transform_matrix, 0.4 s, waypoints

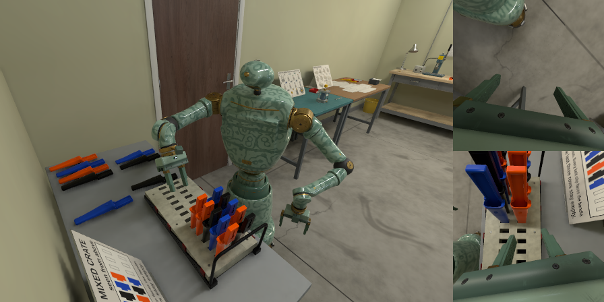R 669 -113 967, 25 43 -87, 95 -27 14, 52. L 339 327 627, 0 0 -100, 0 100 0, 110. Base. Camera 1238 289 1515, -81 -31 -49, -39 92 6
right matrix: 0.179 0.951 0.251 0.669 0.860 -0.275 0.429 -0.113 0.477 0.139 -0.868 0.967; gripper: 0.052
left matrix: -1.000 -0.002 -0.001 0.339 -0.002 1.000 0.000 0.327 0.001 0.000 -1.000 0.627; gripper: 0.110
base: 0.000 0.000 0.000

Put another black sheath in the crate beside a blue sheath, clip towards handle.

right matrix: -0.140 0.963 0.231 0.636 0.972 0.090 0.217 -0.260 0.189 0.255 -0.948 0.946
left matrix: -1.000 -0.002 -0.001 0.339 -0.002 1.000 0.001 0.326 0.001 0.001 -1.000 0.627
